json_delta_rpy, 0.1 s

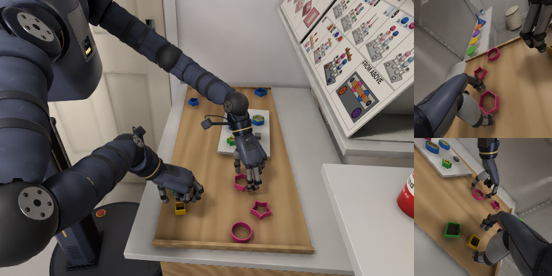R 327 -249 64, 0 0 -100, 100 2 0, 57, tips 15 11 124, 23 83 125, 6 83 126, -9 40 66, -21 39 60. L 523 -177 39, 0 0 -100, -29 96 0, 64, tips 15 -8 124, 24 -86 125, 7 -86 125, -10 -40 66, -22 -39 60. Base. Camera 336 -756 660, 10 78 -62, 99 -13 0

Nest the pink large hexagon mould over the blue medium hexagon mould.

{"left": {"position": {"x": 0.1, "y": -0.1, "z": -1.6}, "grip": 0.57, "thumb": {"thumb_x": 0.0, "thumb_y": -1.6, "thumb_z": 0.0}, "index": {"index_x": 0.0, "index_y": 1.4, "index_z": 0.0}, "middle": {"middle_x": 0.0, "middle_y": 1.4, "middle_z": 0.0}}}
